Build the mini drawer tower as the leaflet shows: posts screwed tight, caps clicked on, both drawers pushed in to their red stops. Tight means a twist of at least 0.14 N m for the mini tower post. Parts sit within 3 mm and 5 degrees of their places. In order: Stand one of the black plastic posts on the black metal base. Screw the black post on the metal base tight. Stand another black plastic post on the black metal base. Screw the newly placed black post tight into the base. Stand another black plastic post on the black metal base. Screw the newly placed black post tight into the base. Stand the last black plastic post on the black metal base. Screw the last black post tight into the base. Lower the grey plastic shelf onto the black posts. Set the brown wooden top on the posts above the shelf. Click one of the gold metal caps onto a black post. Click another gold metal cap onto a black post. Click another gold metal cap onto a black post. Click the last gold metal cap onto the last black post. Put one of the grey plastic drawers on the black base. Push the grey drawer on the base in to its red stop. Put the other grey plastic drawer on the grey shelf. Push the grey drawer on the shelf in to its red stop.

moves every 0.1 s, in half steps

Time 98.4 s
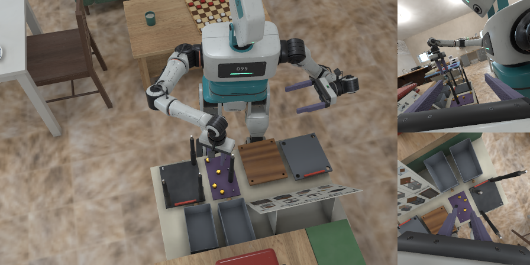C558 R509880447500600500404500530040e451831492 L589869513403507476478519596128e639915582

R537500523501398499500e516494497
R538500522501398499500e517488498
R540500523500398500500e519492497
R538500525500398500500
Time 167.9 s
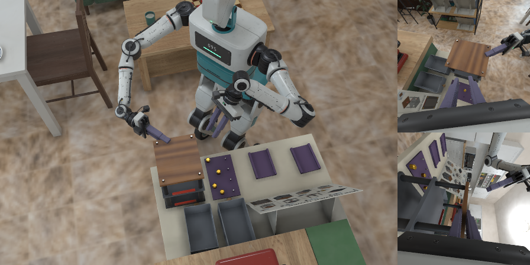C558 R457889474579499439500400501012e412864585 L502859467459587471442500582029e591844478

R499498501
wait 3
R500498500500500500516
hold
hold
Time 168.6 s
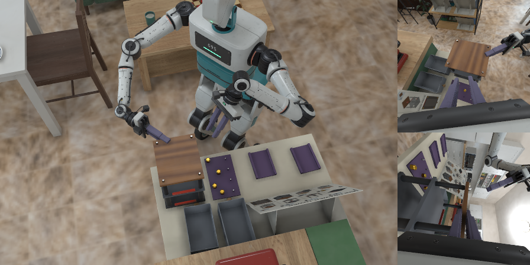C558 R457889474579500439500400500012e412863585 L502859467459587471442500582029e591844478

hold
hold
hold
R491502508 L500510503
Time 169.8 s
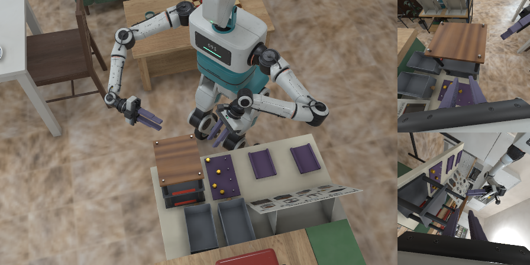C558 R448889499586502449522408533028e402862603 L503894475450583473452499588032e609855487

R505502574448482544500 L501612526497512505500
R496504571448484544500 L503612524498510507503
R491506567449484545500e486476550 L503610524497510508500
R485508564452482548500 L501604526495510507500
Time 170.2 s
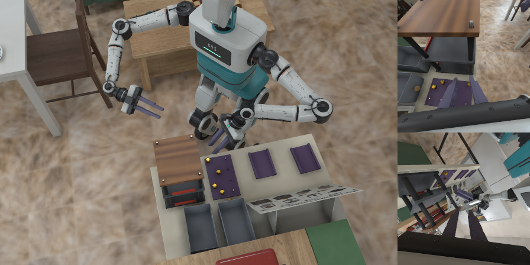C558 R447890514589514456543440568028e399858615 L503919481444579476460500592035e616859492

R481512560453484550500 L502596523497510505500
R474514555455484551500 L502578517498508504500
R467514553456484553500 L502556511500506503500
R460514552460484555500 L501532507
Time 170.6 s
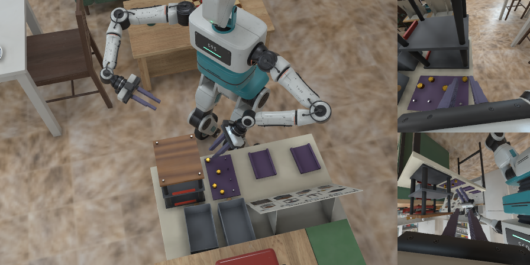C558 R441893527584533458548487587028e397853627 L503936485440577478466500594035e616863493

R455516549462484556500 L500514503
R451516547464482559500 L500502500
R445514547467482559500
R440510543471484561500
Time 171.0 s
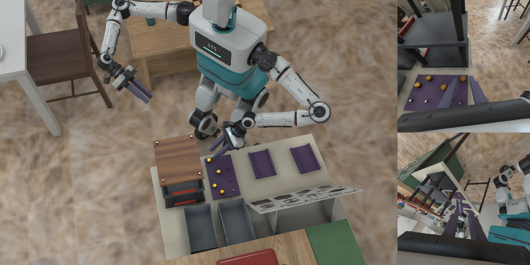C558 R430896537570556455532531589028e398849641 L504938485440577479466500594035e616864493

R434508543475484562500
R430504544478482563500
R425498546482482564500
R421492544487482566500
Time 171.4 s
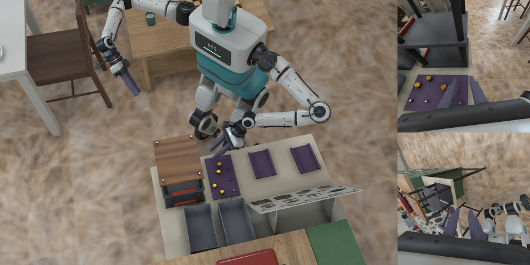C558 R415897547543576451500555584028e401847654 L503938485440577479466500594035e616864493

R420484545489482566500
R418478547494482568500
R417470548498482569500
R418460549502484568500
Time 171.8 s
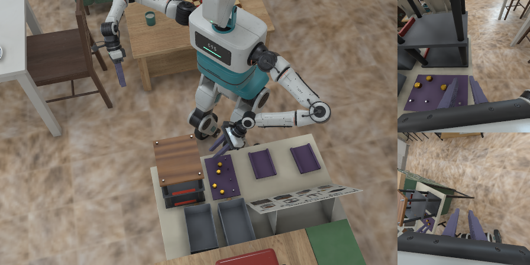C558 R397892558508586450460549577028e406847664 L503938485440577479466500594035e616864493

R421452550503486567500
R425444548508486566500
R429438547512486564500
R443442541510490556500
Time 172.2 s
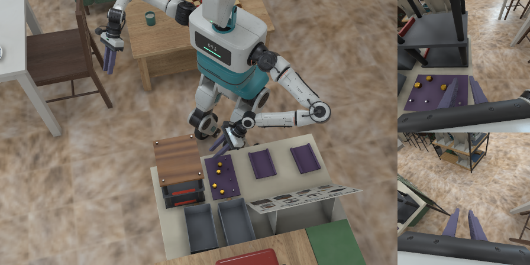C558 R380880568470583453434518573028e409848671 L503938485440577479466500594035e616864493

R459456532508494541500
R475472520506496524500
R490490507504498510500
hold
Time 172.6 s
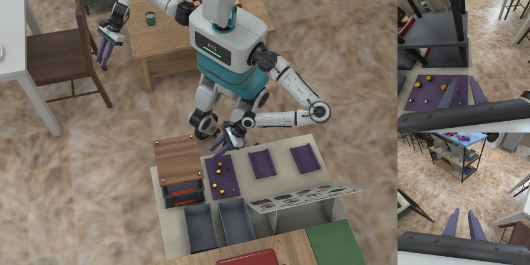C558 R374873573454576454429500571028e411848674 L503938485440577479466500594035e616864493

hold
R500500500
L507500496499500501500
L522500491
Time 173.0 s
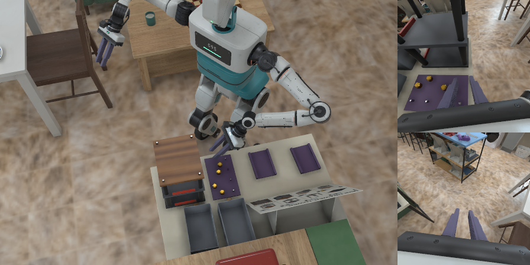C558 R374873573455577455429500571028e411848674 L504938485440577478466500594035e616864493

L539500484
L554500476
L554500476
L542500481
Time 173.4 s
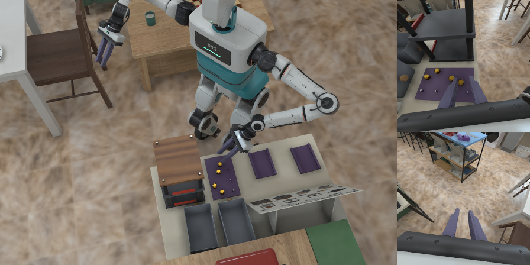C558 R374873573455577455429500571028e411848674 L514938481439576478466500594035e624855499

L526502487
hold
hold
L500500500
hold
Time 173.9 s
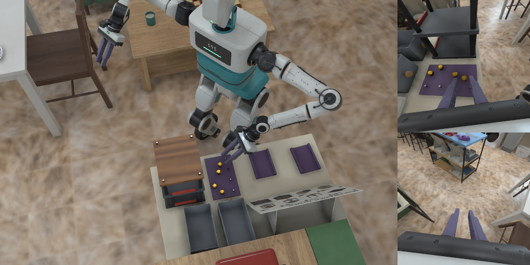C558 R374873573455577455429500571028e411848674 L518938479439576478466500594035e625852500

L496506498
L488518495
L479528492
L474532491
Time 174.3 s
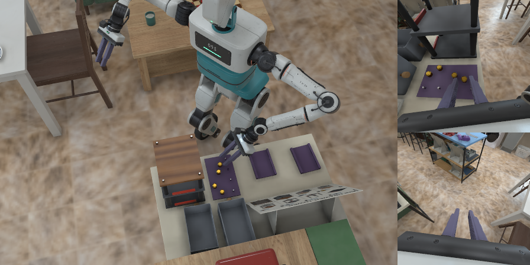C558 R374873573455577455429500571028e411848674 L515941478439576478466500594035e623856498

L475532493500500500497
L479528492
L486518494
L493508498
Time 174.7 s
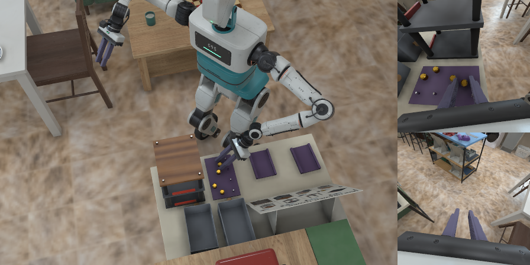C558 R374873573455577455429500571028e411848674 L510947476439576478466500594031e619862495

hold
hold
L499500499
hold
hold
hold
L500500500500500500468
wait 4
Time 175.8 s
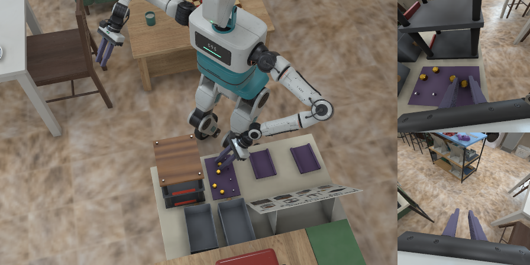C558 R374873573455577455429500571028e411848674 L510947476439576478466500594032e619863495

hold
hold
hold
hold
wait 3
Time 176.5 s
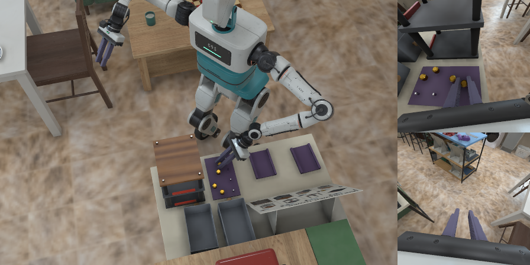C558 R374873573455577455429500571028e411848674 L510947476439576478466500594019e619863495

L500482500
L499460499
L496442496499498499500
L488428492500496500500
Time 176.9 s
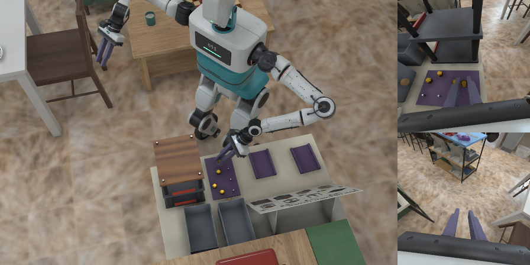C558 R374873573455577455429500571028e411848674 L509938476440577477465501594019e620860496

L480412483500494500500
L474396477500492500500
L470390476500492500500e482490483
L470388476500492500500e476492479
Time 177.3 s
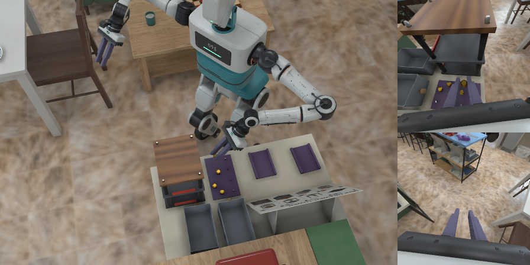C558 R374873573454577455429500571028e411848674 L504915471441577474460501591019e619857494

L469386474500490500500e470496473
L470388476500490500500e461494468
L470388473500490500500
L466388471500490500500
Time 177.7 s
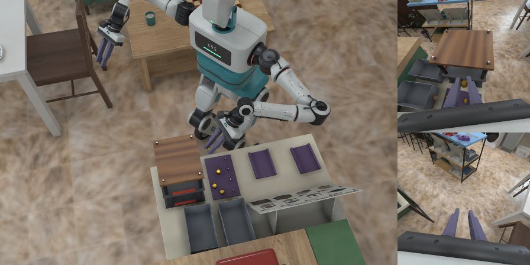C558 R374873573454577455429500571028e411848674 L497890465444577470453500588019e610855487

L457398464499490501500
L443412452499488501500
L427442439499488501500
L413470430499488501500
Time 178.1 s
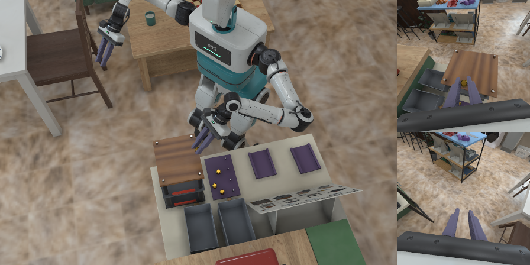C558 R374873573454577455429500571028e411848673 L483873454446577466446500584019e591853478

L408494424499488501500e401490476
L408506421499490501500
L408510421496490501500
L411514424496490501500
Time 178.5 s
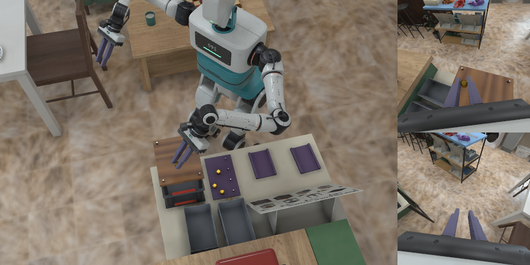C558 R374873573454577455429500571028e411848673 L463874437450577462440500580019e568851474

L420516432497492503500
L436518444497492503500
L459526464
L481530482
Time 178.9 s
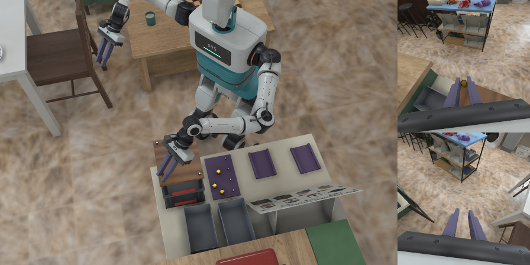C558 R374873573454577455429500571028e411848673 L452878428451577459436500577019e553851476

L495522491
hold
R500500500
hold
L500502500
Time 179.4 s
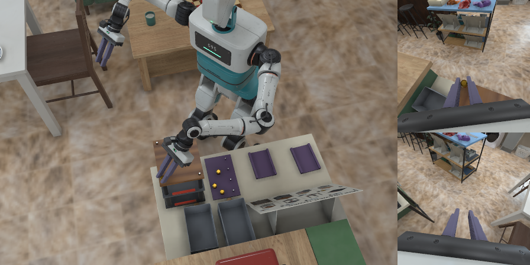C558 R374873573455577455429500571028e411848674 L451880427451576459436500577019e553852476

L501506501
L501508501
L500510500
L500510500
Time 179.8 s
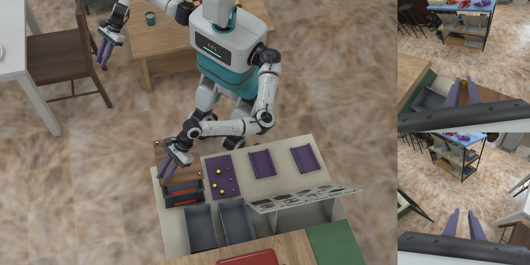C558 R374873573455577455429500571028e411848674 L451882427451576459436500577019e553853476

L500510500
L500510500
L500512500
L500512500
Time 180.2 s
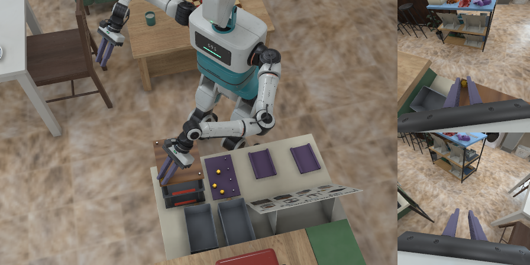C558 R374873573455577455429500571028e411848674 L451884427451576458436500577019e553854476

L500510500
L501514501501500499500
L500518500
L500522500
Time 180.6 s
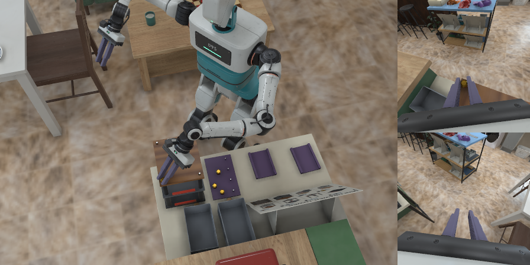C558 R374873573454577455429500571028e411848673 L451884427450576458436500577019e554855476

L501526501
L501530501
L500536500
L500502500503500497500
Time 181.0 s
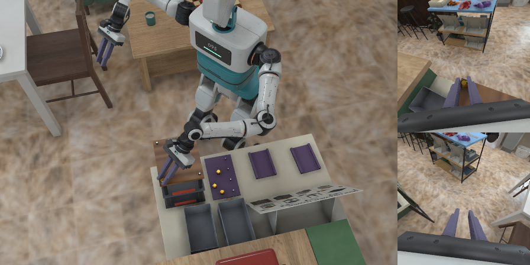C558 R374873573454577454429500571028e411848674 L451885427450575458436500577020e554855476

hold
hold
hold
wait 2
L500496503500500500514
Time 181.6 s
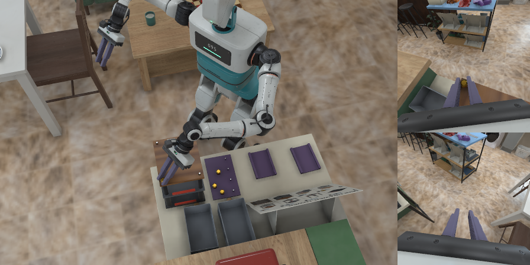C558 R374873573455577455429500571028e411848674 L451885427451576458436500577019e554855476

hold
hold
hold
L503500500501500499500
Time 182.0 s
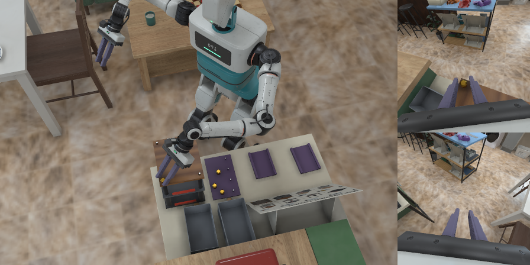C558 R374873573455577455429500571028e411848674 L451884427450576458436500577033e554855476

hold
L504494502
L508476509
L523462517
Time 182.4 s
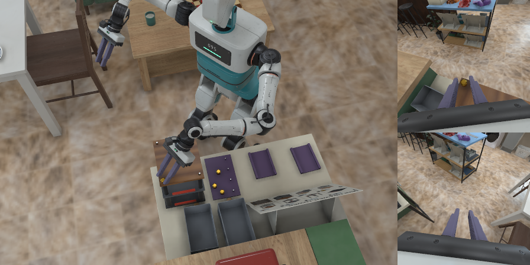C558 R374873573455577455429500571028e411848674 L453881428451577459436500577033e554854475

L545458529500502500500
L568462543500506500500
L588472556500508500500
L597482563501510499500
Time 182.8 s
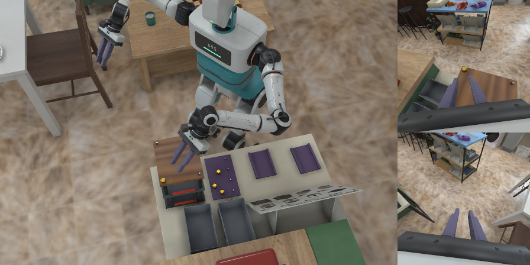C558 R374873573455577455429500571028e411848674 L469874439448576460439501580033e569852474

L601488565501512499500
L603498564503512497503
L600516563503512497500
L594540560501512499500
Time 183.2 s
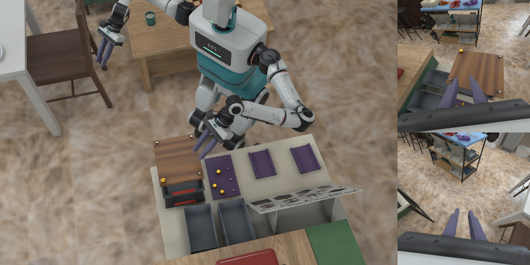C558 R374873573455577454429500571028e411848674 L490875453446576465446501584037e593853479

L583566554501512499500
L567586545503512497500
L551602535504512499500
L541610528503512500500
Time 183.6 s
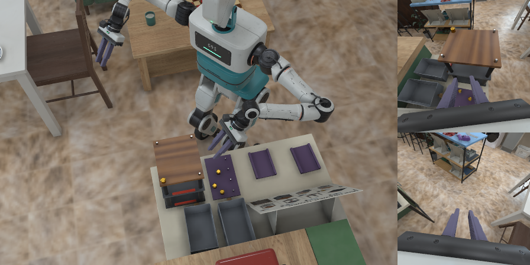C558 R374873573455577455429500571028e411848674 L504894462443577470454500589036e614855490

L535614525501512499500
L533614522501510499500
L533616522500510500500
L531610520500510500500
